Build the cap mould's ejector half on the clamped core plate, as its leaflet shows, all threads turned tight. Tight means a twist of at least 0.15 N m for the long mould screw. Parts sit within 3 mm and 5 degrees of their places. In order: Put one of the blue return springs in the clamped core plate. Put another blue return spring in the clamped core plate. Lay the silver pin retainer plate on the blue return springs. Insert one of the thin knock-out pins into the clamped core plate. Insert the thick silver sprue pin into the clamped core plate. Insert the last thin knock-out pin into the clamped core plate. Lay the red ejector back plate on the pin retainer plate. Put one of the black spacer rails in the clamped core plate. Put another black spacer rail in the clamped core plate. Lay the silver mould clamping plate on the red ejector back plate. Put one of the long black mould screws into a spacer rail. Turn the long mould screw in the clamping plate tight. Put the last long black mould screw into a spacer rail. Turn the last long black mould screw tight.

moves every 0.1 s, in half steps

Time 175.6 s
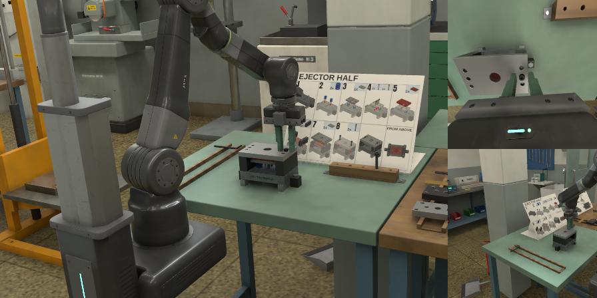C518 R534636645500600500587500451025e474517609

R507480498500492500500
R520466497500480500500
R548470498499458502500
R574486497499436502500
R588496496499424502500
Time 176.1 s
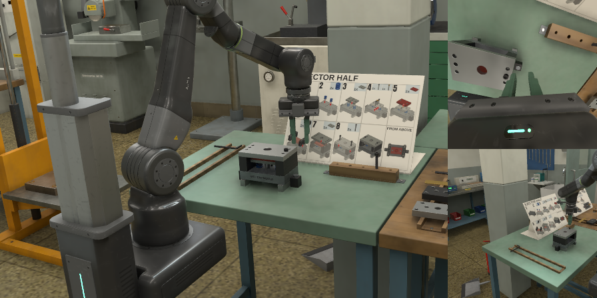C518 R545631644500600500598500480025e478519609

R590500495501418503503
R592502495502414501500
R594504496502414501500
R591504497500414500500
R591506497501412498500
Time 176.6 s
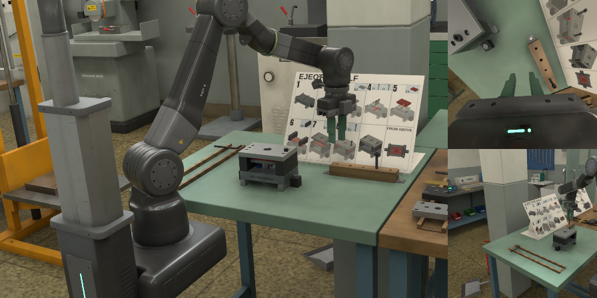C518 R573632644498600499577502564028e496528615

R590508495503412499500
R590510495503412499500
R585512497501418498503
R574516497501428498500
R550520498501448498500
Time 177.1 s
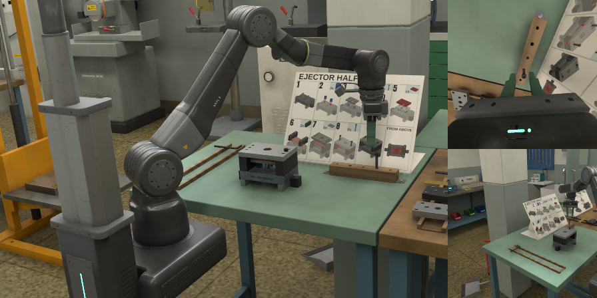C518 R597636643499600500513500599028e513542618

R529520498501468496500
R511512500501484498503
hold
hold
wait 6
R496496499
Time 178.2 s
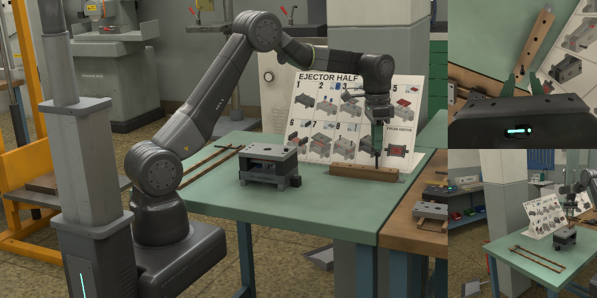C518 R599638643500600500502500600031e517545619

hold
hold
hold
R496512500
R496524500
R498524499501498498500
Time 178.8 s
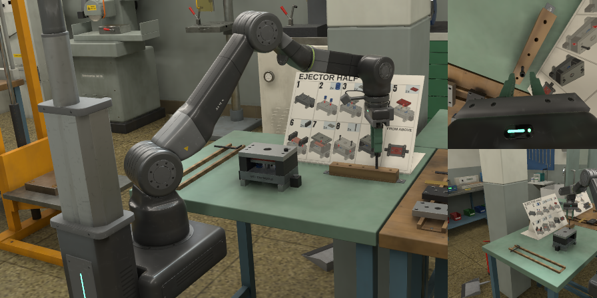C518 R599641643500600500502500600031e517546619

R498518499
R496510499500500500500
hold
hold
R498496499500500500469
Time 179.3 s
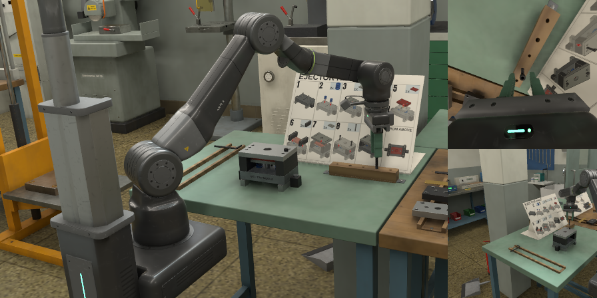C518 R599644643500600500502500600031e518547619

hold
hold
hold
hold
hold
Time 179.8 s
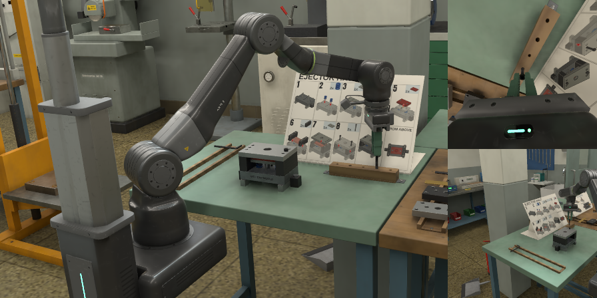C518 R599644643500600500502500600011e518547619

hold
hold
R497488501
R498476499
R496462499
R496454500501498498500
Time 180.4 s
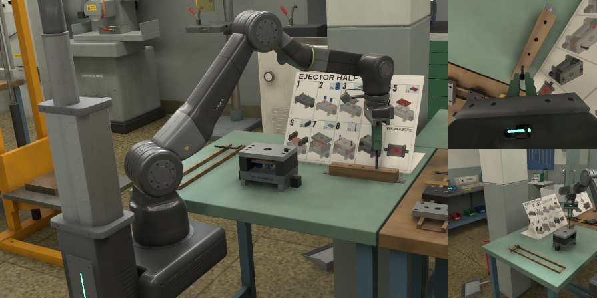C518 R599638643500600500501500600011e517545619

R482452512500484500500
R466456525500466500500
R445460543500442500500
R427460555500422500500
R414462561500412500500
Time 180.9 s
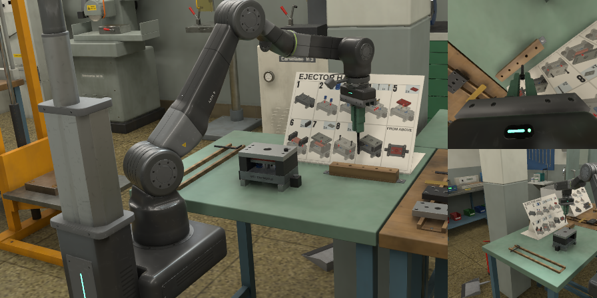C518 R586627654500600500452500588011e507537620

R403466556500408500500
R392470545500410500500
R384470534500414500500
R378472521499420502500
R377474512499424502500
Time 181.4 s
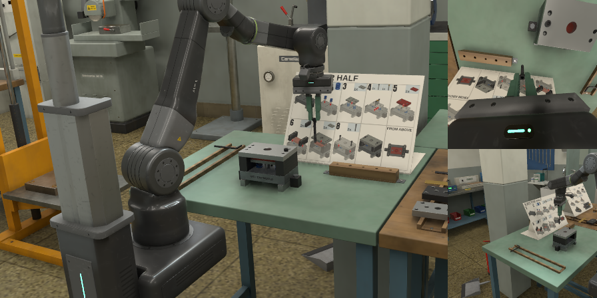C518 R555619663500600500403500525011e485524618

R376476505499428502500
R375478500499432502500
R375480496499432502500
R377482495499430502500
R384488495499432502500
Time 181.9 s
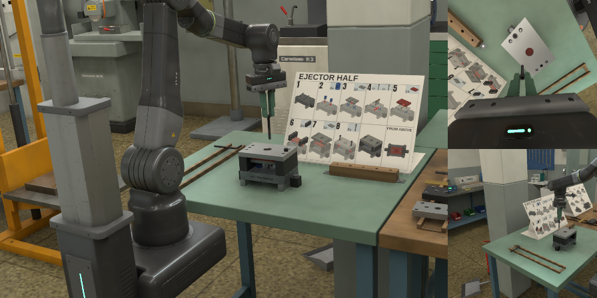C518 R521614663500600499409500459011e464515606

R396496496500438500500
R426508497502456501500
R458516496501474503500
R483514500499488502500
R494510500
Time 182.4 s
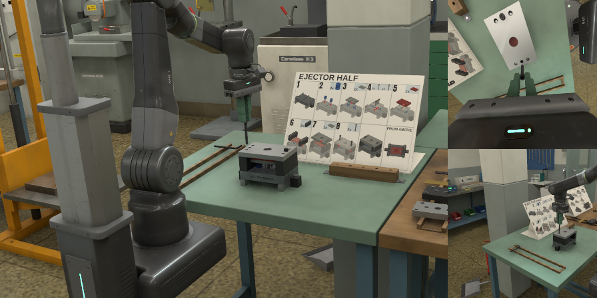C518 R507617662500600500425500433011e456512600

hold
hold
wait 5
R503500499
hold
hold
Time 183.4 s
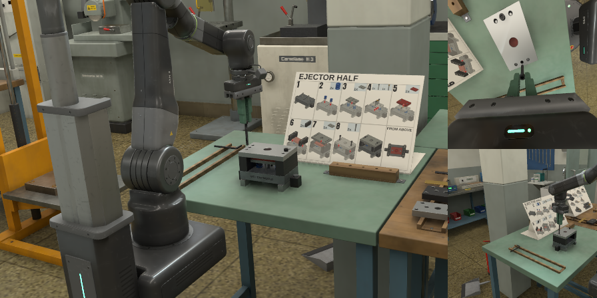C518 R507617662500600500425500434011e456513600

hold
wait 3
R501500496
R505500493
R506498491
R506498491
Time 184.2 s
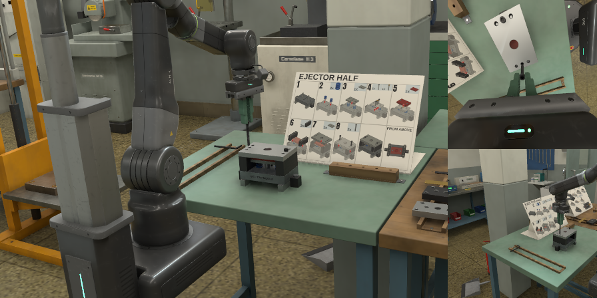C518 R508617661500600500425500434011e456512600

R505502493
R501504496
R498506499
R498506499
R500508500
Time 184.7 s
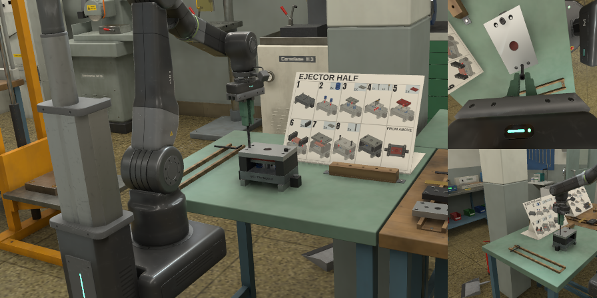C518 R509619660500600500425500434011e457513600

R500510500
R499510497
R499510497
R500510500
R500510500
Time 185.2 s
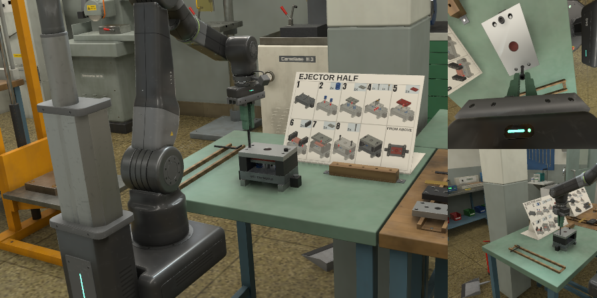C518 R509622660500600500425500434011e457513602

R498510499
R499508497
R499508497
R500510500
R500510500
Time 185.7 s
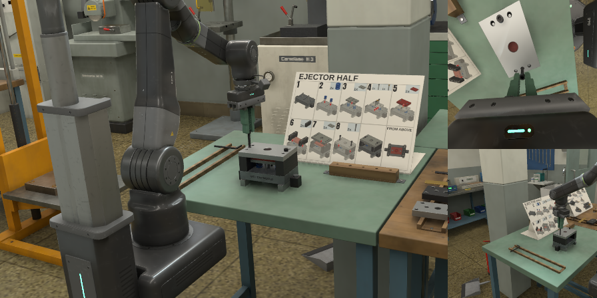C518 R509625660500600500425500434011e458513604

R498510499
R499510497
R499508497
R500508500
R500510500
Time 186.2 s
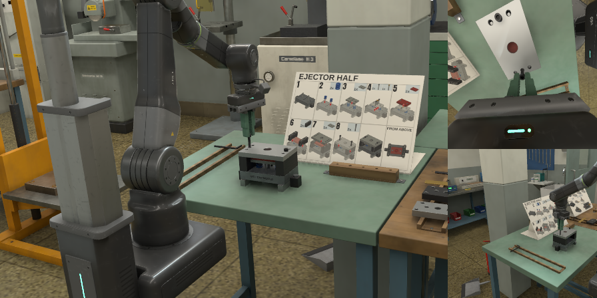C518 R509628660500600500425500434011e459514605

R498510499
R498510499
R500510500
R501510498
R499508497
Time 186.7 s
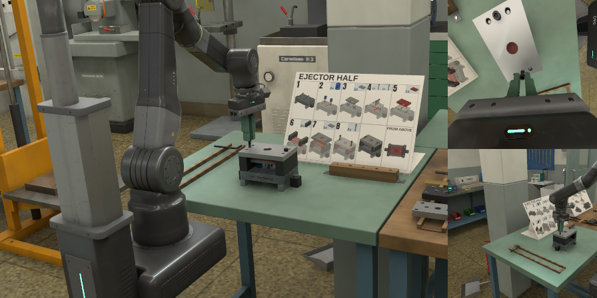C518 R509631660500600500425500434011e460514607

R499508497
R498510499
R500510500503500499500
R500510500
R499510497500500500500
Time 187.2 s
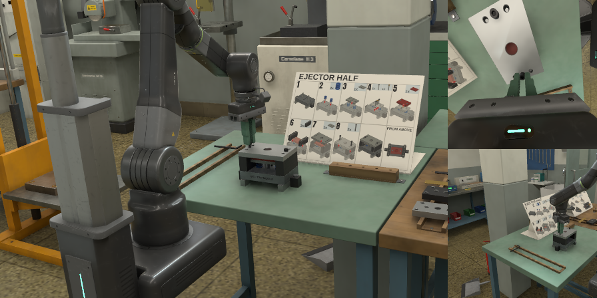C518 R509634660500600500425501434011e461515608

hold
R498502499
hold
hold
R498502499500542500500
R498502499500584500500
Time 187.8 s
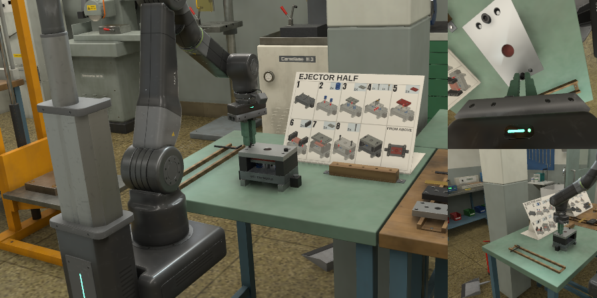C518 R509634660500600500413500452011e461515609

R498502499500600500500
R498502499500606500500
R498502499500608500500
R498502499500608500500
R498502499500610500500
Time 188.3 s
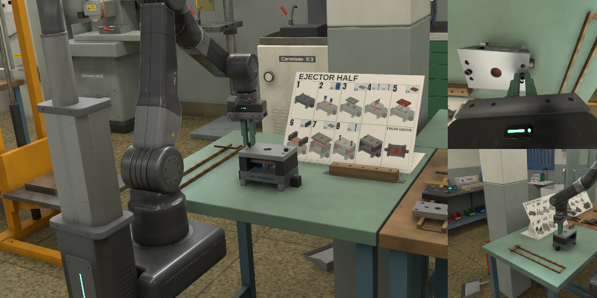C518 R509634660500600500412500548011e461515609

R498502499502610501500
R498502499502608501500
R500502500500608500500
R500502500500610500500
R499502497500610500500
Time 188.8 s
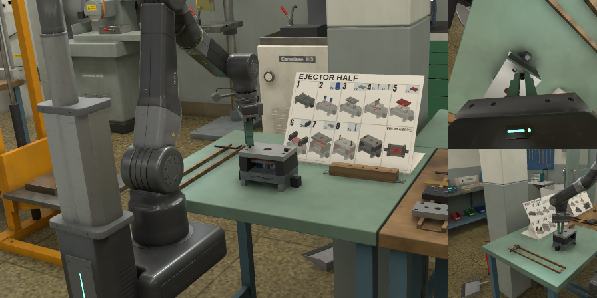C518 R509634660500600500496500600011e461515609

R499502497500608500500
R499502497500608500500
R499502497500610500500
R499502497500610500500
R499502497500608500500
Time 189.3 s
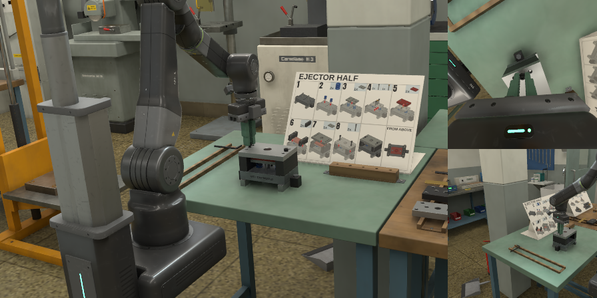C518 R509634660500600500584500555011e461515609

R499502497500608500500
R499502497500610500500
R499502497500602500510
R499502497500562500500
R499502497500522500500
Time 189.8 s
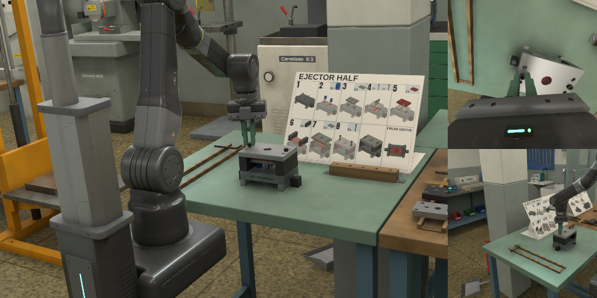C518 R509634660500600500598500481011e461515609

hold
hold
R500500500
hold
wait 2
R499498497501462498500
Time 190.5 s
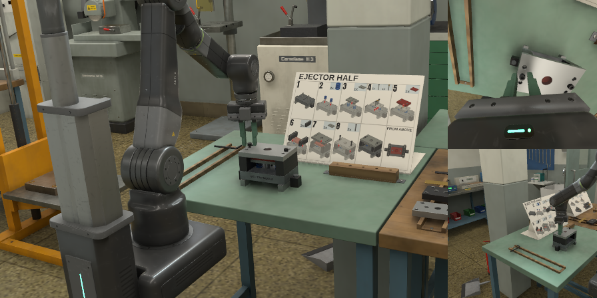C518 R509634660500600500598500479021e461515609

R499498497501424498500
R498500499500404500500
R498500499500396500500
R500500500500392500500
R499498497498392499500
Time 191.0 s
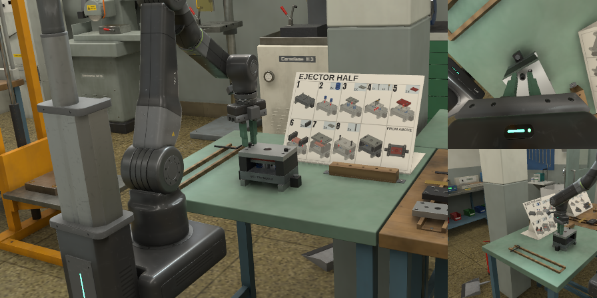C518 R509634660500600501578499563021e461515609

R499500497498394499500
R498500499500392500500
R500500500499392502500
R501498498500392500500
R501498498500392500500
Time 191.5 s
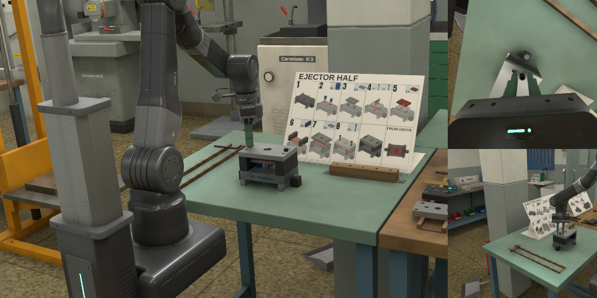C518 R509634660500600500486500599021e461515609

R499498497500392500500
R498500499500394500500
R498500499500394500500
R498500499498392499500
R500498500498392499500
